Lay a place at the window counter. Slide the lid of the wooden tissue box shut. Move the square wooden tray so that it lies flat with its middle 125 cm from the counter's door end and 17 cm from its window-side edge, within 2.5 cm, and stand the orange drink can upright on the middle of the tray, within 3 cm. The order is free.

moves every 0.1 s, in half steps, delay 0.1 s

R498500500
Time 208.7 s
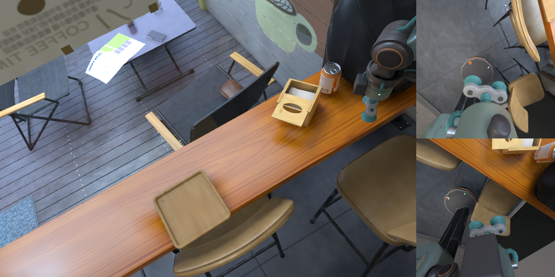C557 R570655358500600500530500595040e579580286 L514663249500600501529499596040e541584181

R487510504498506502500 L500500500
R470526511495514505500
R450546519491520506500
R432560527486528510500
R424566529486532512500
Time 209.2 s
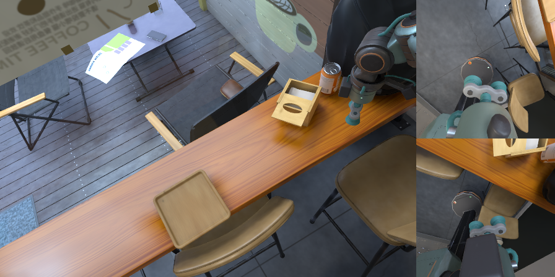C557 R560664362495600493544508589040e579582298 L514663249500600501529499596040e541584181

R422568529488534512500
R422568527488534512500
R420568524485534514500
R420568526485534514500
R422568529486534512500
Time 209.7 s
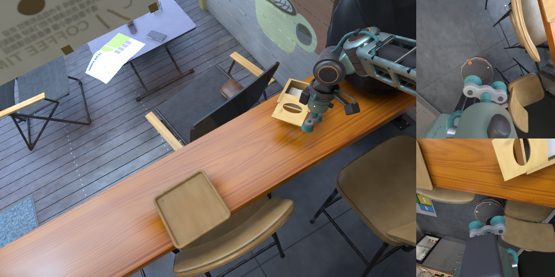C557 R540682369483597484566523571040e579591315 L514663249500600501529499596040e541584181

R421568531488534512500
R422568529487534514500
R433556523490530512500
R450542518492522509500
R472526511495514505500
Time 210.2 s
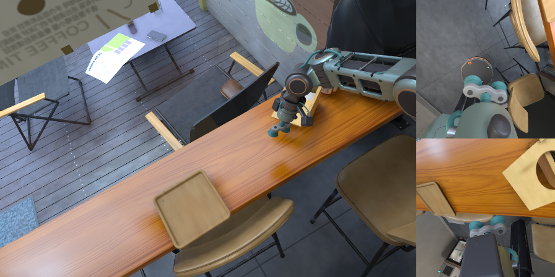C557 R520699376469593480581537546040e577609333 L514663250500600501529499596040e541584181

R489510502
hold
hold
R502502502
R508522510
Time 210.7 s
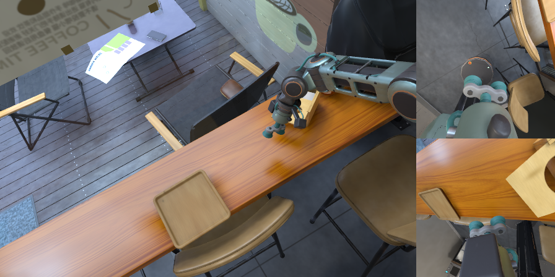C557 R517702377467592480582539542040e577613336 L514663249500600501529499596040e541584181

R515544519
R519550528500502502500
R523544532
R526526537
R526506539
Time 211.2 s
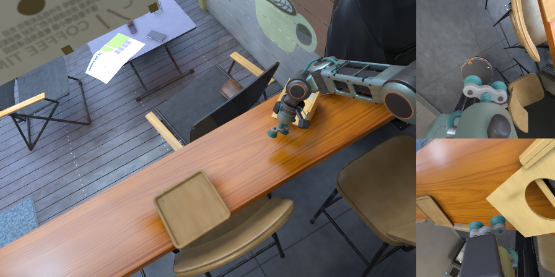C557 R522712384466592480582539541040e578621341 L514663250500600501529499596040e541584181

R524500539
R524498539
R522498536
R520500534
R517500529
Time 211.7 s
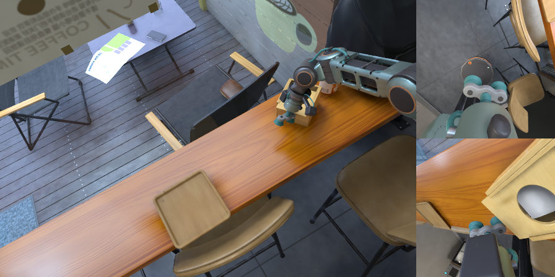C557 R529712395466592480582540541040e584627347 L514663249500600501529499596040e541584181

R515500521
R508500512
hold
hold
hold
hold
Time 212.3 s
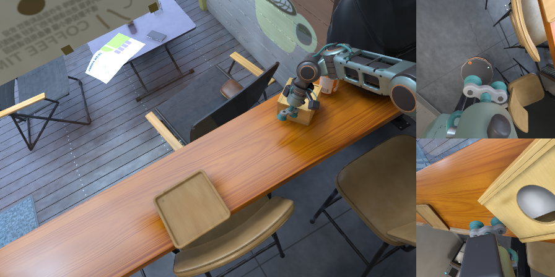C557 R531713399466592480582539541040e586631350 L514663249500600501529499596040e541584181

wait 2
R487498481502500498500
R471496460502498498500
R452496441505494497500
R440500428507490495500e436472450
R432502425509490494500
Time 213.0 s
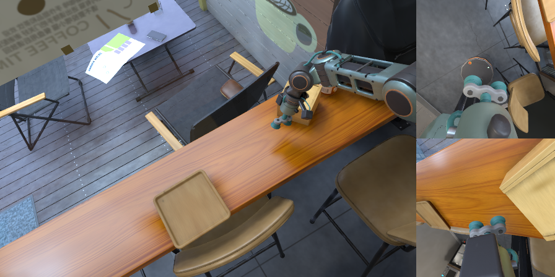C557 R523712389468593482582537545040e580626345 L514663250500600501529499596040e541584181

R430504427509490494500
R429506429509488495500 L500500500
R429506429509488494500
R431504431509488494500
R431504429511488494500
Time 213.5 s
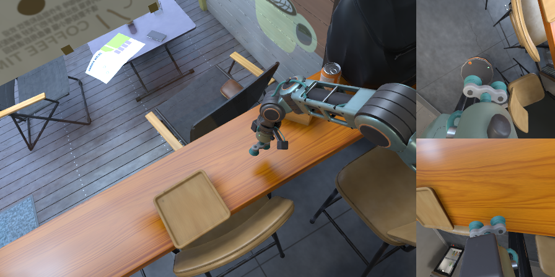C557 R504714369476596487578527556040e563621329 L514663249500600501529499596040e541584181

R429506429511488494500
R429506429509490494500
R429506429509490495500
R431506431509488495500
R431504431509488494500
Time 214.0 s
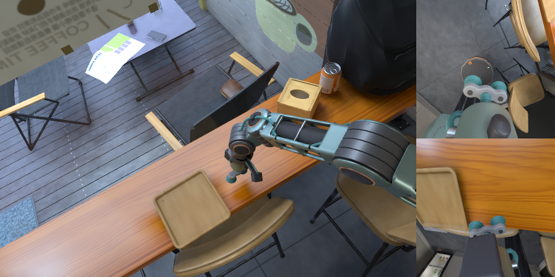C557 R484715349482598494572517567040e550624313 L514663249500600501529499596040e541584181

R429504430511488494500
R429506429511488496500
R435506433509490495460
R448504448507492495500
R464502463507494497500
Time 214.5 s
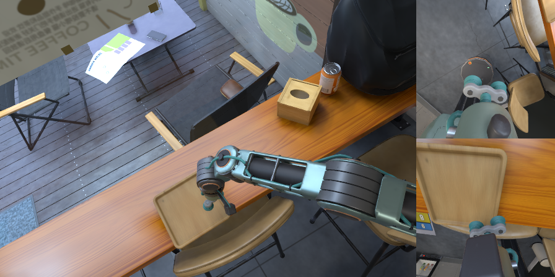C557 R465717330488599502565506575040e541634301 L514663249500600501529499596040e541584181

R484500485
R495500495
hold
hold
hold
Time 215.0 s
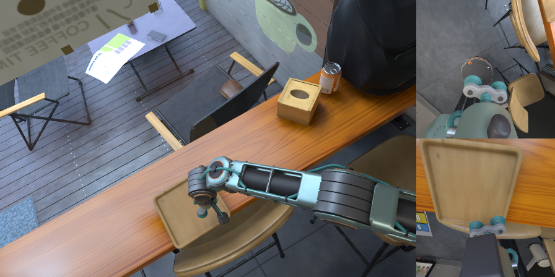C557 R462717327489599504564504577000e539639299 L514663249500600501529499596040e541584181

hold
R500522502
R497546504
R497552506
R497548504
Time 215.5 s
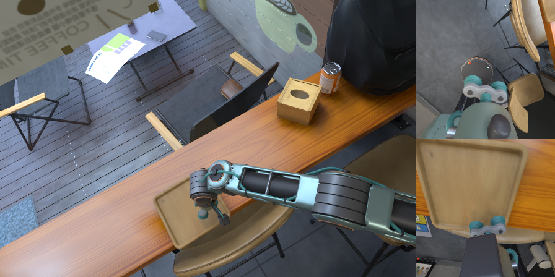C557 R461723328489599504564504577000e538643299 L514663249500600501529499596040e541584181

R500536500
R502524498
hold
R502506500
R498492502
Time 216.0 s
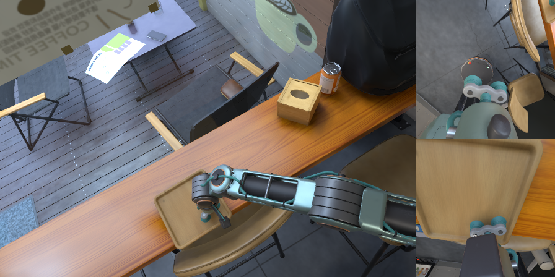C557 R461730328489599503564504577000e538650301 L514663249500600501529499596040e541584181

R498478502
R498468500
R500468498
R502478500499500504500
hold
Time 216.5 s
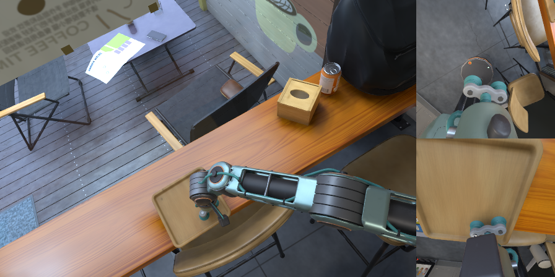C557 R461724328490599504564504577000e538646300 L514663249500600501529499596040e541584181

R498498502
hold
R502498502
R522498516
R541498534
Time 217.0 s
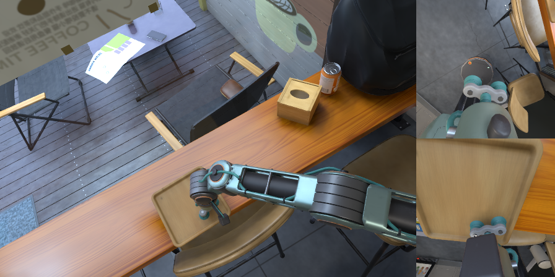C557 R462724328489599503564504577000e538645300 L514663249500600501529499596040e541584181

R559498547499502504500e509458506
R571498557e513454506
R575498560e518454515
R575500560500502500500
R575500560
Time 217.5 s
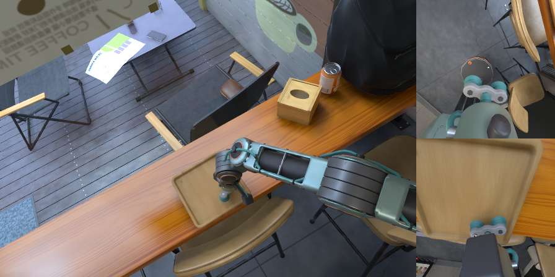C557 R482724345488599503565505576000e543631303 L514663249500600501529499596040e541585181

R575498560
R575498560500502502500
R575500560500504502500
R575500560
R571502557
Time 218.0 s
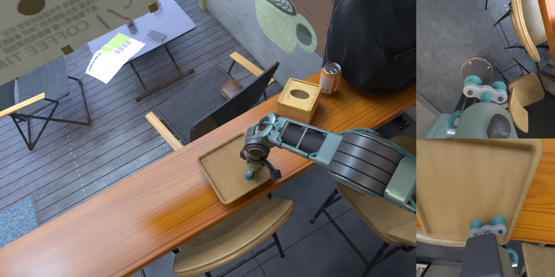C557 R501724360488599503566505575000e547626309 L514663249500600501529499596040e541585181

R555510544
R537522531502502500500
R519526518
R505524505500500500530
R500514498
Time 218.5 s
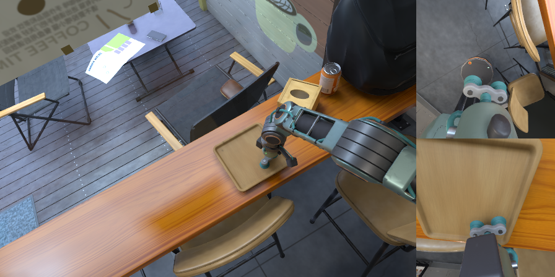C557 R512729369489599504566504575000e550627316 L514663249500600501529499596040e541585181

R500508498
hold
hold
hold
hold
R502476500501504504500
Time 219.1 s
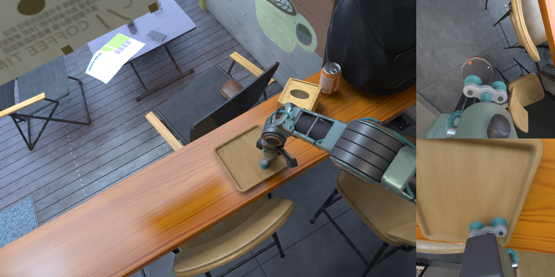C557 R512730369489599504566505575040e550629317 L514663249500600501529499596040e541585181

R506452501502510511500
R522450502502520521500
R538460503503528529500
R552470507504534537500e534446502
R557478512505536540500
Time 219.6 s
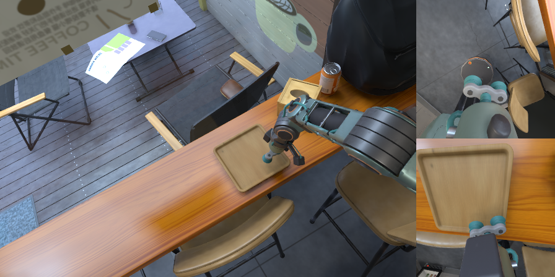C557 R518720370471595510576517562040e557614315 L514663249500600501529499596040e541585181

R557480512505538541500
R557482512505538541500
R558482514505538541500
R560484519505538541500
R558490527505538541500
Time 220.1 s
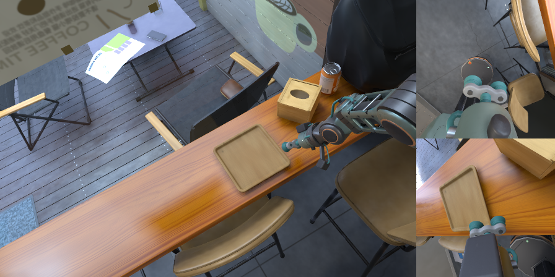C557 R534715373443577530582547534040e571606325 L514663249500600501529499596040e541585181

R559494533505538541500
R561494535507538542500
R561494535507538542500
R561494535506538544500
R560494537506538544500e579560571
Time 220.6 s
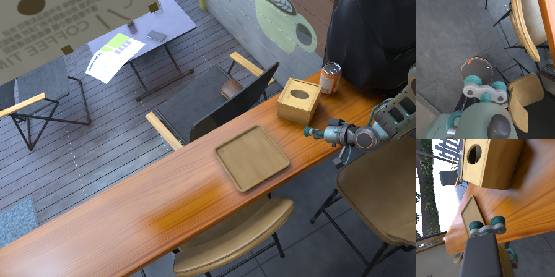C557 R549713381434553554568573512040e586610339 L514663249500600501529499596040e541585181

R560494539504538543500
R558498541507538542500
R560500553507540542500e626604559
R560502563507538542500e658614548
R559506569508538544500e649632531
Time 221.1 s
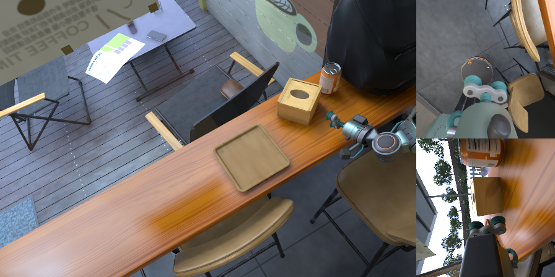C557 R566712392444525579536593496040e612630357 L514663249500600501529499596040e541585181

R554508573509536542500e620630509
R544510571507534538500
R533508567506530534460e613642471
R520506556506522523500e582630464
R505508541505514515500e540602469
